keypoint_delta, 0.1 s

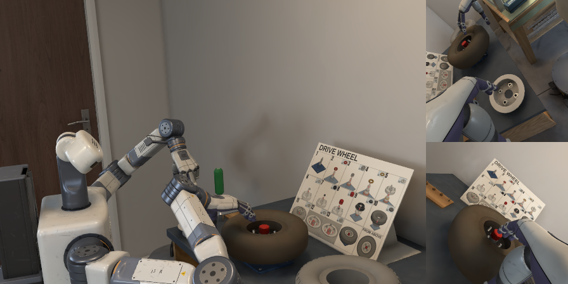R 19 591 1396, 30 94 17, 81 -34 48, 96, tips 15 -12 123, 21 105 124, 4 106 126, -12 107 122, -28 103 103. L -140 590 1753, -5 100 7, -50 -8 86, 96, tips 15 12 123, 24 -106 124, 6 -106 126, -10 -40 66, -22 -39 60. Base. Camera 1562, -1 24 97, 100 6 0

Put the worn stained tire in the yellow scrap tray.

R506529504501499499501499499t500500500i500500500m500500500r500500500l500501499 L500500500t500500500i500500500m499500500r500500500l500500500 B500500500
